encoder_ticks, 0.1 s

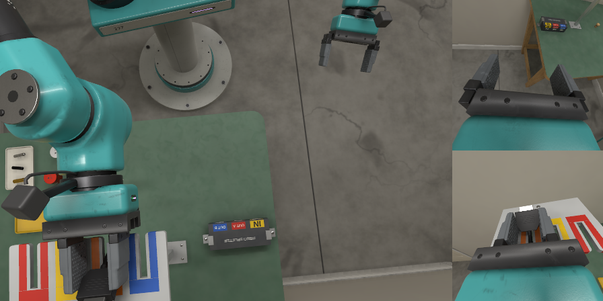R joints -23 35 59 82 -31 79, 826 -108 579, 99 -13 -3, -13 -99 0, 39. L joints 30 11 116 88 34 50, 534 409 250, 84 -33 -43, -35 -94 5, 94. Camera 765 61 958, -13 3 -99, 23 97 0
1790,2443,2718,2978,1697,2949,39,2384,2177,3364,3050,2435,2613,94

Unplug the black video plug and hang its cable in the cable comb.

1792,2449,2712,2975,1700,2951,29,2385,2177,3364,3050,2436,2613,94
